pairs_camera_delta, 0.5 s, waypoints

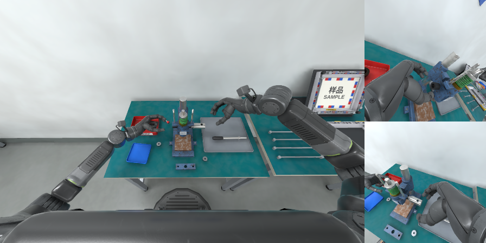R 151 -19 541, -51 63 58, -11 -72 69, 50, tips 15 14 125, 24 79 125, 6 79 125, -10 40 66, -21 39 59. L -102 16 641, 97 14 20, 1 79 -61, 48, tips 15 -15 124, 24 -78 125, 7 -79 125, -10 -40 66, -21 -39 59. Base. Head 0 52. Camera 1443, 0 -61 -79

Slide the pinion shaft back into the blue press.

R: position x=+25 y=+33 z=+95 rotation rx=-18.6 ry=-28.7 rz=+45.7 grip=+1 thumb thumb_x=+0 thumb_y=+0 thumb_z=+0 ring ring_x=+0 ring_y=+0 ring_z=+0 little little_x=+1 little_y=+0 little_z=+0 | L: position x=+0 y=+0 z=+0 grip=-1 thumb thumb_x=+0 thumb_y=+0 thumb_z=+0 index index_x=+0 index_y=+0 index_z=+0 middle middle_x=+0 middle_y=+0 middle_z=+0 ring ring_x=+0 ring_y=+0 ring_z=+0 little little_x=+0 little_y=+0 little_z=+0 | base forward=+0 left=+0 turn_left=+0.0
